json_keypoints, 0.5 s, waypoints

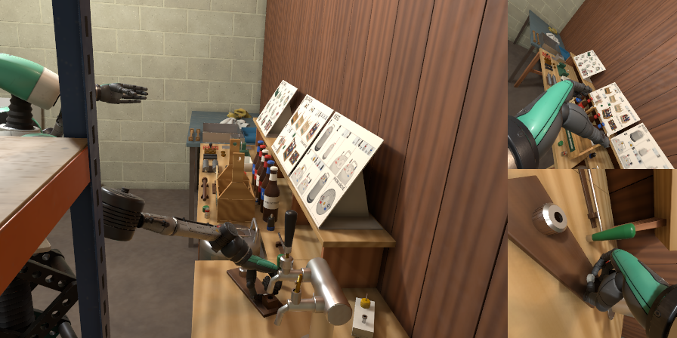R 502 -582 810, -10 -50 -86, 98 -18 -1, 6, tips 18 31 106, 19 60 107, 6 43 70, -9 40 62, -21 40 56. L 474 147 1277, 72 -69 -8, -69 -72 2, 96, tips 15 12 123, 21 -106 124, 4 -106 125, -13 -107 122, -28 -104 102. Base. Camera -160 -1253 1494, 62 72 -31, 77 -64 6
{"right": {"points": [513.1, -522.8, 913.3, 488.9, -580.0, 809.8, 514.3, -584.7, 809.7], "thumb": [18.0, 30.7, 105.8], "index": [18.7, 59.7, 107.4], "middle": [6.1, 43.4, 70.2], "ring": [-9.4, 40.0, 62.3], "little": [-21.1, 39.6, 56.1]}, "left": {"points": [388.2, 230.1, 1286.7, 434.0, 105.2, 1278.6, 514.5, 188.7, 1276.1], "thumb": [15.0, 12.0, 123.1], "index": [21.1, -105.7, 124.2], "middle": [4.0, -106.2, 125.3], "ring": [-12.6, -106.9, 121.5], "little": [-28.1, -104.4, 102.2]}, "base": [0.0, 0.0, 0.000]}

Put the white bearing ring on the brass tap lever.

{"right": {"points": [513.4, -522.7, 925.3, 492.0, -580.5, 821.8, 511.6, -584.1, 821.7], "thumb": [17.9, 32.2, 105.0], "index": [19.4, 55.6, 106.1], "middle": [6.2, 43.4, 64.3], "ring": [-9.5, 41.0, 56.8], "little": [-20.8, 40.6, 51.9]}, "left": {"points": [388.5, 229.8, 1286.6, 434.2, 104.8, 1278.5, 514.7, 188.3, 1276.0]}}
